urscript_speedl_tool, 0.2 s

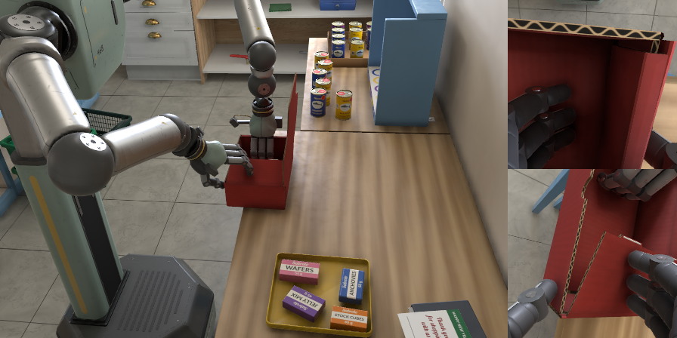R -92 755 1031, 50 78 37, 80 -58 15, 65, tips 0 -42 145, 23 41 147, 0 40 147, -23 40 147. L -10 823 1211, -1 100 -2, 15 3 99, 34, tips 0 29 145, 23 -28 145, 0 -23 145, -23 -23 145. Base. Camera 1642, -3 58 81, 100 5 0

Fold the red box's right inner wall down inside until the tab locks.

speedl(in_tool([0.049, -0.006, 0.032, 0.74, -0.07, -1.30]), a=5) # right
rq_move(125) # right
set_thumb([0.000, 0.000, 0.000]) # right
set_index([0.000, 0.000, 0.000]) # right
set_middle([0.000, 0.000, 0.000]) # right
set_ring([0.000, 0.000, 0.000]) # right
speedl(in_tool([0.000, 0.000, 0.000, 0.00, 0.00, 0.00]), a=5) # left
rq_move(189) # left
set_thumb([0.000, 0.006, 0.001]) # left
set_index([0.000, 0.000, 0.000]) # left
set_middle([0.000, 0.000, 0.000]) # left
set_ring([0.000, 0.000, 0.000]) # left
set_base([0.000, 0.000, 0.00])
